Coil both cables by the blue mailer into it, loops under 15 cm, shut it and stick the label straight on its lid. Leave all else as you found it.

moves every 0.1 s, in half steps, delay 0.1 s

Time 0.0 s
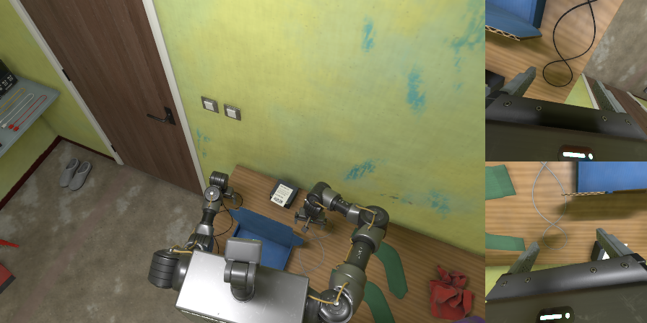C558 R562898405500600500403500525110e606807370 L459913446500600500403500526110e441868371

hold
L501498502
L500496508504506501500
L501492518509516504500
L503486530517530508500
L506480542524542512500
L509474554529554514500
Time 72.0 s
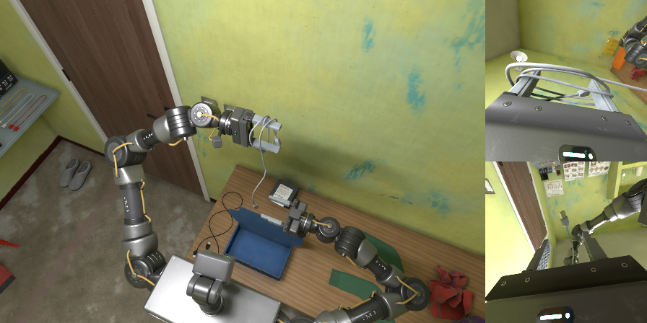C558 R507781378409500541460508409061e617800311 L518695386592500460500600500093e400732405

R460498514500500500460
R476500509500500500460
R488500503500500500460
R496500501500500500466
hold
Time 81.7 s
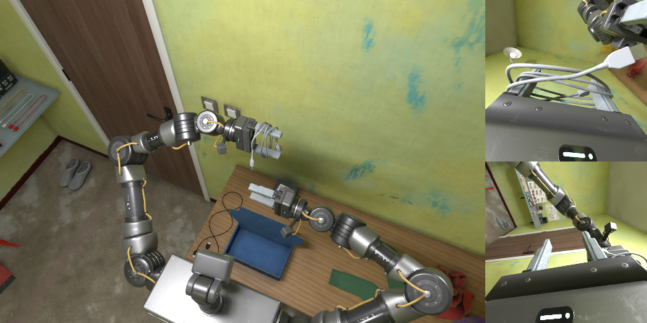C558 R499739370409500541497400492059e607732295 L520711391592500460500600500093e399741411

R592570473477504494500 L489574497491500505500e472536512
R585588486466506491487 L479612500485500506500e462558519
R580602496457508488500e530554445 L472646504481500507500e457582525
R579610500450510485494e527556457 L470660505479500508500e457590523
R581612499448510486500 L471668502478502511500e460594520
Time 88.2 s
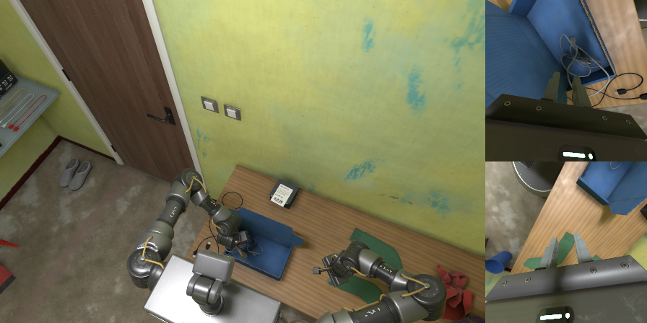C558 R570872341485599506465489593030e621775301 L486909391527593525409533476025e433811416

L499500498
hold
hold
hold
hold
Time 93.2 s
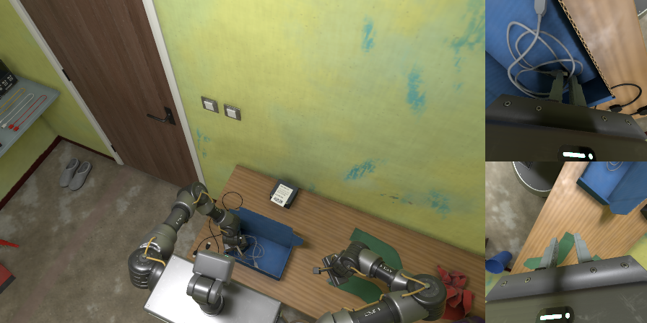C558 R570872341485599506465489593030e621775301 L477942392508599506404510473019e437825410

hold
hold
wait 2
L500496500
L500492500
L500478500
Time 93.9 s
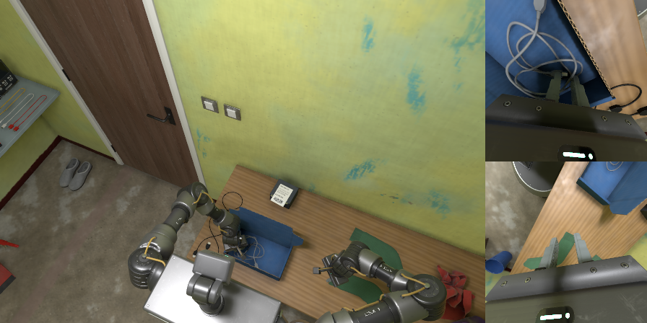C558 R570872341485599506465489593030e621775301 L477942392509599506404510473020e437825410

L498466499498500499500
L497452497e478472519
L494442495499500498500e466474520
L492432494499498496500e464468521
L486424494499498496504e465454525
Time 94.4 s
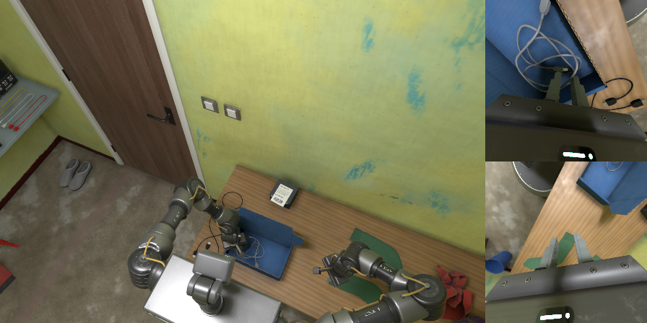C558 R570872341484599506465489593030e621775301 L477934391509599505404511473020e434820413

L479420493497496497500
L477420492497496497505
L479434493497496497500
L484454496
L491478496
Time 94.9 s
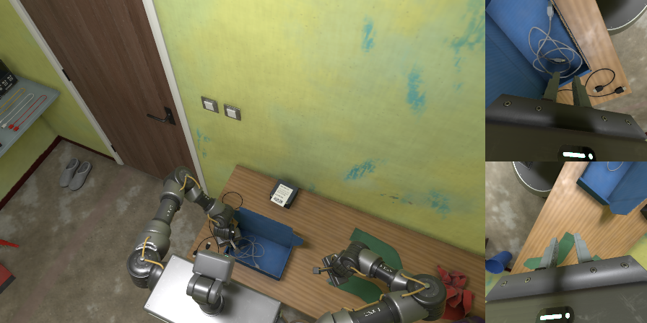C558 R570872341485599506465489593030e621775301 L473915390513599504406514470025e425808419

hold
hold
hold
L518506497498490501500
L542516494494476502494
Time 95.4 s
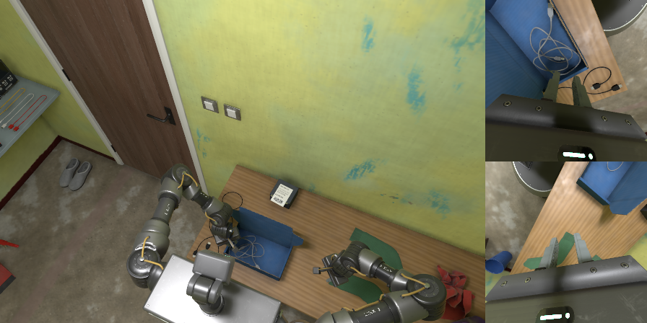C558 R570872341485599506465489593030e621775301 L472913390513599504406513470025e424806419

L578528490489456505500
L609540487486440508491
L627554484486430510500
L630566483490428509500
L620576484494432508500
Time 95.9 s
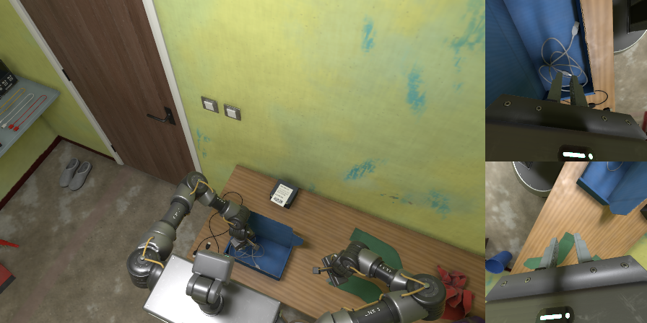C558 R570872341485599506465489593030e621775301 L490920387508600499423505437016e441815413

L600580486500442506500
L570576490502458506500
L544568495503474503500
L521558500503488503500
L508554500502494501500
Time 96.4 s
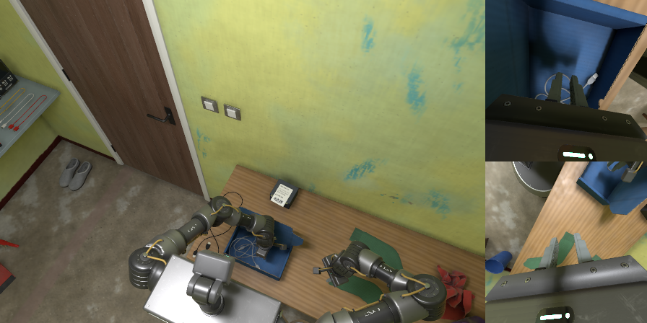C558 R570872341485599506465489593030e621775301 L512938384502600498456499410016e463831393

L502546499502498501500
L501536502502498501500e507532467
L493524504e499524482
L485514504
L478504509
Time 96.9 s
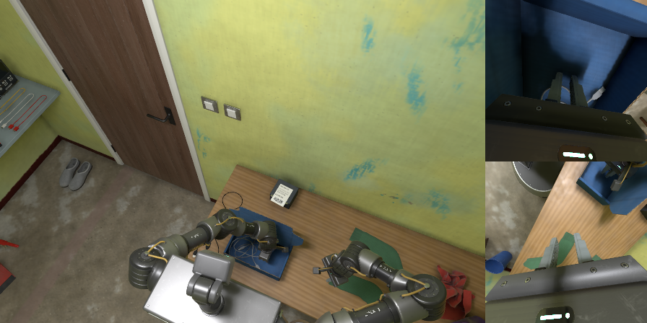C558 R570872341485599506465489593030e621775301 L513948384500600499459499409016e467838384

L472502510
L467500514
L465500514
L467498514
L468500513
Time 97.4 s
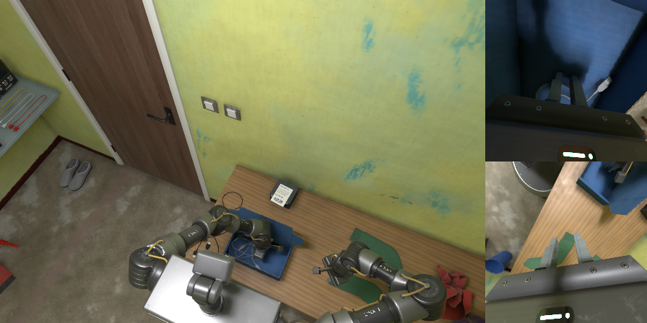C558 R570872341485599506465489593030e621775301 L506949387500600500459500409016e460838389

L472500510
L476500509
L485500504
L494498502
L505496496
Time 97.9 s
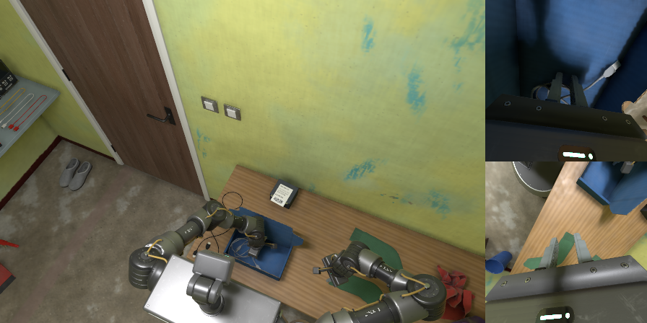C558 R570872341485599506465489593030e621775301 L500949389500600500459500409016e455838394

L513492494500498500500
L516482491
L519470493500496500500
L514452492500494500500
L510442493500490500500
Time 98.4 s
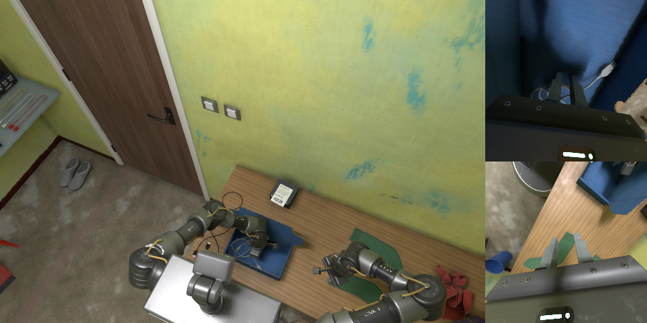C558 R570872341485599506465489593030e621775301 L503946388500600500460500408016e456836394

L506438492500482500500
L504442491500472500500
L496452487500454500500
L491466482500436500500
L485478477498420501500
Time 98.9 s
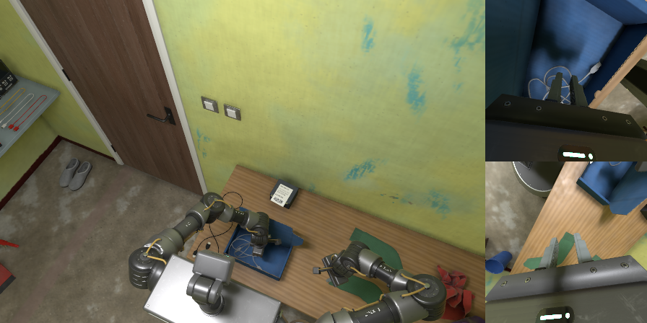C558 R570872341485599506465489593030e621775301 L504932386501600500479500402016e454831399

L483484476499412502500
L483486476501406502500
L485486477500406500500e482518497
L486490479500406500500e485508500
L487492485500406500500e495496506
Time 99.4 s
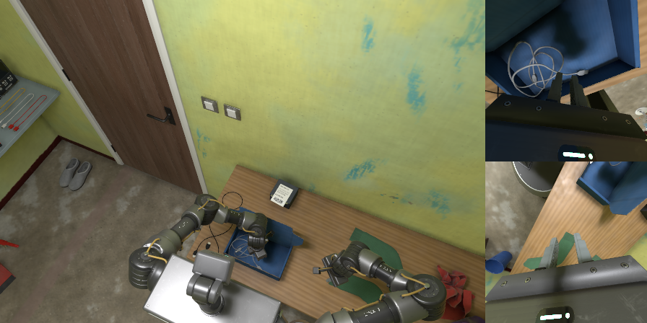C558 R570872341485599506465489593030e621775301 L501928380500600500549500413016e448835399

L486498489500404500500e495500504
L489500497500406500500e495496506
L491502498500406500500e494502500
L494502500500408500500e499498502
L491504498498410501500
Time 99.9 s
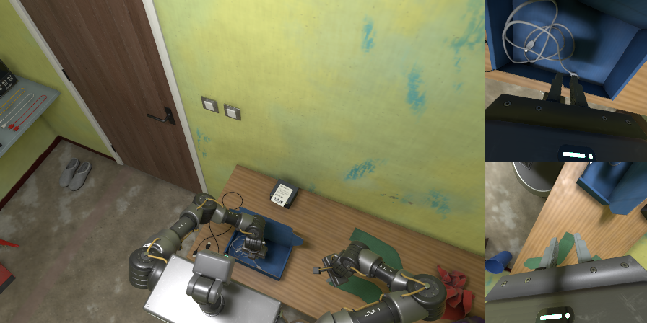C558 R570872341485599506465489593030e621775301 L498927378500600500596500472016e446835400

L492502500500416500500e491508498
L493502498500432500500e494504500
L496502499500454500500e503492503
L498502499500476500500
hold
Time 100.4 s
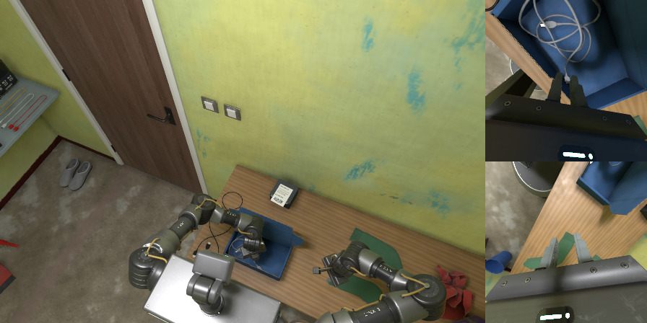C558 R570872341485599506465489593030e621775301 L496928378500600500594500533016e445836401

L500500500
hold
hold
L499510498500498500500
L499522498500494500500
L501540496500488500500
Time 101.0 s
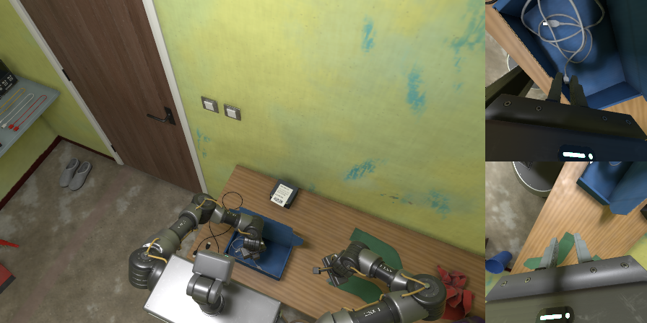C558 R570872341485599506465489593030e621775301 L497928378500600500593500537016e445836401

L501550496500484500500
L500556494500486500500
L501552496500488500500
L501546498
L500540500
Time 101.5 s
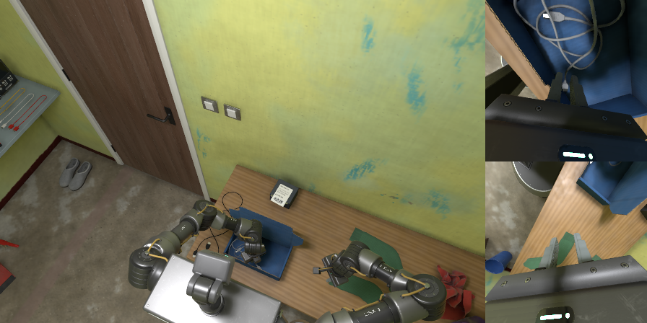C558 R570872341485599506465489593030e621775301 L497939377500600500589500546016e446842395

L500530500
L500522500
L500512500
hold
hold
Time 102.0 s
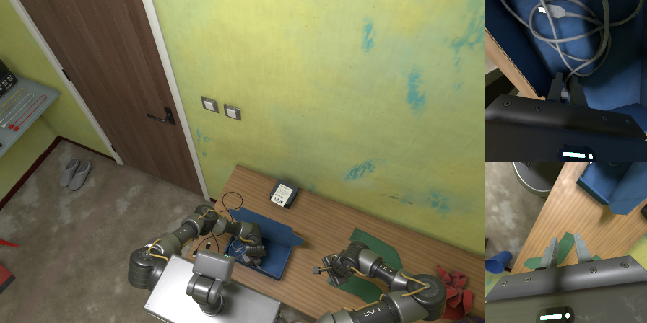C558 R570872341485599506465489593030e621775301 L497946377500600500588500547016e446845392

L498498501500500500497
hold
L500500500
hold
L500500500500500500487
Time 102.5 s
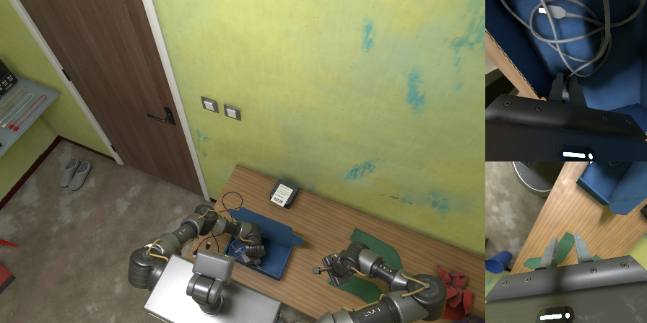C558 R570872341485599506465489593030e621775301 L497946377500600500588500547013e446845392

hold
hold
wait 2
L502498499
L504494501500496500500
L509490504500492500500
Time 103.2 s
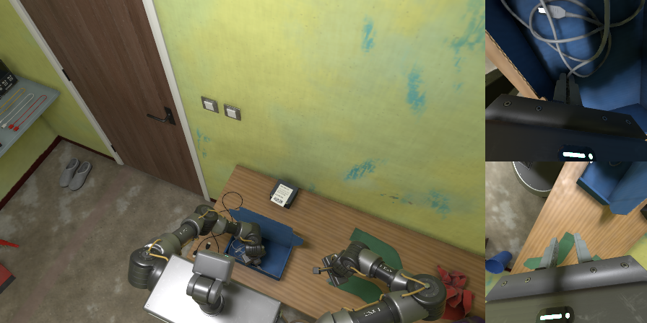C558 R570872341485599506465489593030e621775301 L497946377500600500588500547003e446845392

L515486508500486500500
L521484508500484500500
L526486509500480500500
L529492508500480500500
L532500509500478500500
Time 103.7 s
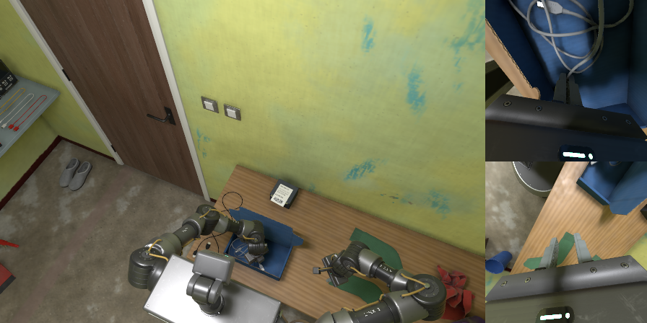C558 R570872341485599506465489593030e621775301 L501943378500600500582500557003e449844392

L534504509500478500500
L533506507500480500500
L531510508502484499500
L527514507501488498500
L521518507
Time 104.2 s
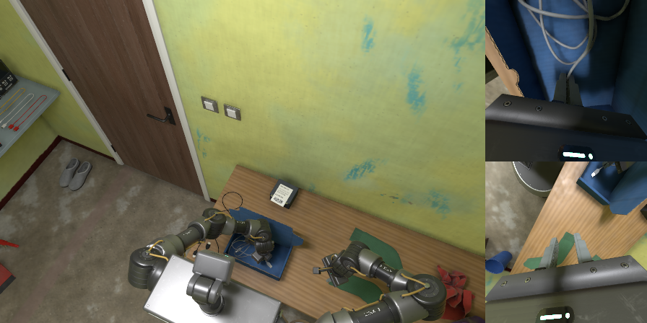C558 R570872341485599506465489593030e621775301 L509944380500600500572501570003e456844387

L514518504500496500500
L511518503
L507512502500500500515
L505506503
L502502501
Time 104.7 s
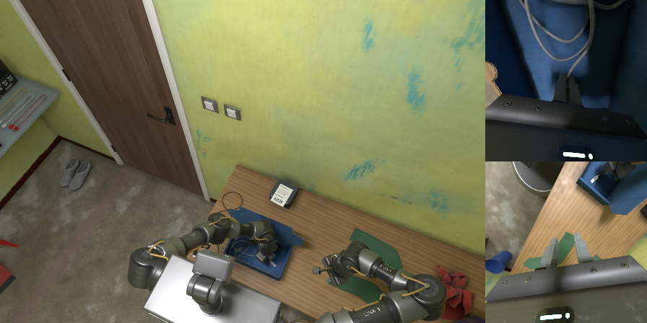C558 R570872341485599506465489593030e621775301 L512948382500600500569500572003e461845382

hold
hold
L498500501
hold
hold
L500496500
